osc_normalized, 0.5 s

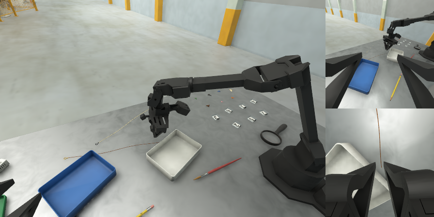R 410 -100 56, 0 4 -100, 95 -32 -1, 15. L 242 243 232, 61 -77 -20, -77 -63 8, 66. Camera 28 114 511, 68 -42 -60, -50 -87 5

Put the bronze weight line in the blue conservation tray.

[0.014, 0.013, -0.212, -0.098, 0.030, -0.001, 0.56, 0.000, 0.000, 0.000, 0.000, 0.000, 0.000, -1.00]
